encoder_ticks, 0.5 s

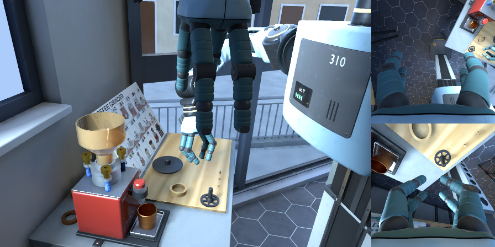R joints 58 89 -86 134 -92 63 21, 286 -248 170, -11 30 -95, -94 -35 0, 24, tips 19 -20 131, 19 20 131, -19 21 131, -19 -21 131. L joints 142 43 -109 107 -50 97 -30, 383 151 506, 0 0 -100, 0 -100 0, 112, tips 19 66 131, 19 -66 131, -19 -66 131, -19 66 131. Torso joints 787. Base. Camera 460 435 605, -17 -89 -42, -98 17 3
2703,3055,1075,3568,1001,2764,2283,24,19,-20,131,19,20,131,-19,21,131,-19,-21,131,3665,2532,802,3265,1484,3147,1709,112,19,66,131,19,-66,131,-19,-66,131,-19,66,131,787,0,0,2048

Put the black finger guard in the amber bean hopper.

2575,2968,981,3523,832,2639,2260,26,19,-21,131,19,21,131,-19,22,131,-19,-21,131,3665,2532,802,3265,1483,3147,1709,112,19,66,131,19,-66,131,-19,-66,131,-19,66,131,788,0,0,2048
